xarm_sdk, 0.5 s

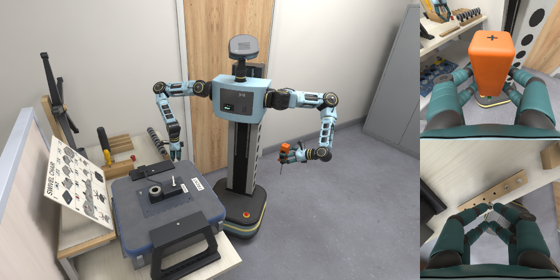R 305 -316 748, 0 0 -100, -93 -37 0, 8, tips 19 -11 131, 19 13 131, -19 5 131, -19 -9 131. L 111 308 815, -21 -89 -40, -97 23 0, 35, tips 18 27 130, 19 -24 130, -19 -25 130, -19 26 131. Base. Camera 1331 388 1635, -77 -35 -52, -40 91 -2
right.set_servo_cartesian([305.2, -315.5, 748.2, -179.8, 0.1, -68.3])
right.set_gripper_position(58)
right.move_thumb(18.6, -10.8, 131.0)
right.move_index(18.6, 13.1, 131.3)
right.move_middle(-18.6, 5.4, 131.0)
right.move_ring(-18.6, -8.8, 130.6)
left.set_servo_cartesian([110.9, 307.5, 814.7, -179.9, -66.7, -103.1])
left.set_gripper_position(267)
left.move_thumb(18.2, 27.0, 130.4)
left.move_index(18.6, -24.3, 129.8)
left.move_middle(-18.6, -25.4, 129.9)
left.move_ring(-18.6, 25.9, 130.7)
base.move(0.0, 0.0, 0.0)

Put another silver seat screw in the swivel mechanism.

right.set_servo_cartesian([365.4, -277.9, 860.1, -179.7, 1.1, -78.9])
right.set_gripper_position(0)
right.move_thumb(18.6, -9.0, 130.4)
right.move_index(18.6, 10.4, 130.5)
right.move_middle(-18.6, 4.3, 131.1)
right.move_ring(-18.6, -7.4, 130.0)
left.set_servo_cartesian([111.0, 307.8, 815.2, -180.2, -66.6, -102.9])
left.set_gripper_position(153)
left.move_thumb(18.3, -1.0, 119.4)
left.move_index(21.6, 14.8, 108.8)
left.move_middle(-15.6, 15.5, 105.9)
left.move_ring(-15.6, -14.2, 110.7)
base.move(0.0, 0.1, 0.0)
